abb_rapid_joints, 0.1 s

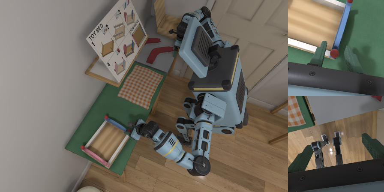R joints 151 44 -85 121 118 -100 81, 398 -169 966, 0 0 -100, 0 -100 0, 110. L joints 135 104 -85 119 84 -64 16, 468 529 900, 64 -1 -77, -1 -100 -1, 40. Torso joints 260. Base. Camera 288 863 1965, 15 -48 -86, -91 -40 6
T_ROB_R: MoveAbsJ [151.2,43.9,-84.5,121.3,117.9,-99.6,80.7], vmax, fine, tool0;
T_ROB_R: g_MoveTo 110.0;
T_ROB_L: MoveAbsJ [134.7,103.8,-85.2,119.0,83.9,-64.2,16.0], vmax, fine, tool0;
T_ROB_L: g_MoveTo 40.4;
Set_torso [259.6];
Set_base [0.0,0.0,0.0];

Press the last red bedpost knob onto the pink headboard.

T_ROB_L: MoveAbsJ [135.5,96.8,-80.0,115.2,85.2,-71.6,18.6], vmax, fine, tool0;
T_ROB_L: g_MoveTo 44.4;
Set_base [0.0,0.2,0.0];
